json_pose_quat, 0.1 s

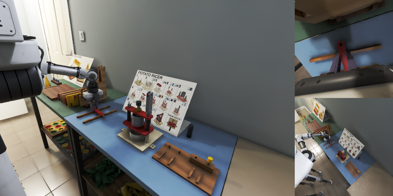R 659 167 27, 0 0 -100, 95 -30 0, 19. Base. Camera 66 -458 456, 85 37 -38, 42 -91 6
{"arm": {"position": [0.659, 0.167, 0.027], "rotation": [0.001, 0.805, 0.593, 0.001], "gripper": 0.019}, "base": [0.000, 0.000, 0.000]}

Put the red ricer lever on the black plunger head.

{"arm": {"position": [0.659, 0.167, 0.033], "gripper": 0.000}}
